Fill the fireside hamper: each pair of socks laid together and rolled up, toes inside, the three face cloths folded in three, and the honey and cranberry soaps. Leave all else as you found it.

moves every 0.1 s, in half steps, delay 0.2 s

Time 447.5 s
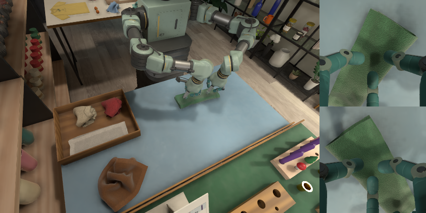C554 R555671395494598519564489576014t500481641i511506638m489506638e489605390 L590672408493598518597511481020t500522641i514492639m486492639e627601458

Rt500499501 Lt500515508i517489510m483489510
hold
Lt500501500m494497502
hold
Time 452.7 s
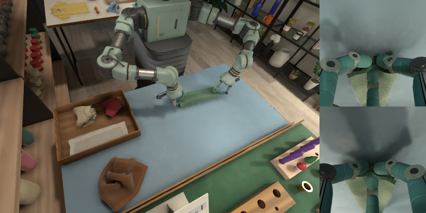C554 R541682391534593512515482597010t500484643i510506642m490506642e451620389 L604683414466593488573518434010t500516643i511495642m490495642e648616486

Rt500498501i503502502m497502502 Lt500505503
R500502502t500498501i503502502m497502502 Li504497503
Ri504502502m497502502
Ri504502502m497502502 L498504502
Rt500498502m497502502 Lt500505503
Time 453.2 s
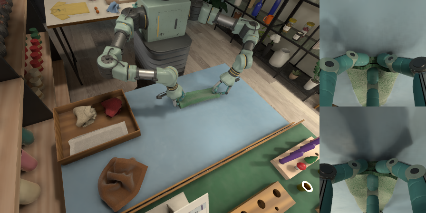C554 R541683392534593512515482597014t500483645i512507643m488507644e451620389 L604683414466593488573518434014t500516643i513493644m487493644e647617486

R502502502t500497502i505503503m497502502 L496504502m496498502
R504504502t500496502i506503503m495503502 L494504502t500506503i505497502m495497502
R506504504t500497502i505503503m496502502 L492506500t500505503i504497503
R506502504 L490504499t500505503i505497503m495497503
Rt500500501i501501501m502499499 Lt500503502i501499501m500500501
R506502504t500506497i493496497m510494495 L492504500t500496499i493504497m509505496
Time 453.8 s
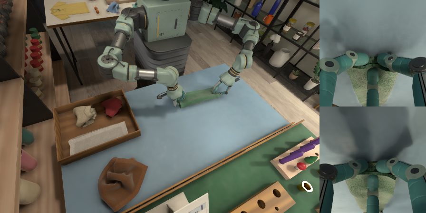C554 R541683392534593512515482597017t500483645i512507644m485509646e451620389 L604683413467593488573517434016t500516644i514492644m486492645e647617486

Rt500512494i486492492m517490490 L492504500t500490496i486508492m517510491
R506502504t500513494i485491491m518489490 L490504499t500488494i484509490m518510489
Rm514492492 Lt500490495i487507492m515509491
Li488505494
